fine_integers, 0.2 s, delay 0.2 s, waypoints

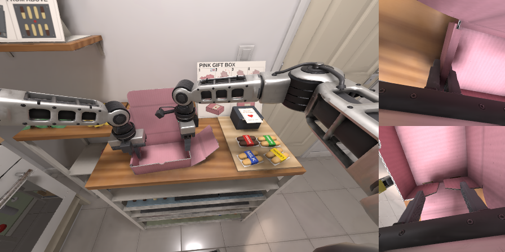R 457 -58 80, -1 0 -100, 100 3 -1, 67. L 454 144 34, 1 0 -100, -1 -100 0, 8. Base. Head -10 42. Camera 121 -15 463, 73 -13 -67, -17 -98 0
45711,-5838,7997,-21859,-22471,18,6737,45393,14413,3391,31399,-99,97,845,0,0,0,-1735,7337

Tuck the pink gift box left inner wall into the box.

45737,-5942,7118,-21813,-22399,299,6787,45520,14492,2921,31341,-86,6,772,1,0,2,-1733,7335
